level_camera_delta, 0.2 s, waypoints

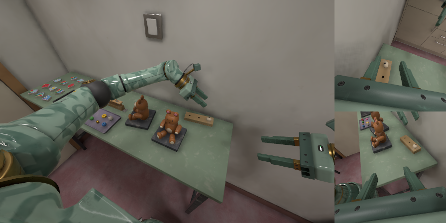R 299 339 181, -66 57 49, 59 -1 80, 63. L 170 355 426, 78 58 -23, -29 0 -96, 45. Base. Head 26 45. Camera 498, 0 71 71, 100 0 0

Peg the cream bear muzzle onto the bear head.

R499500500500499499500 L504504503500499499500 B500500500 E500500
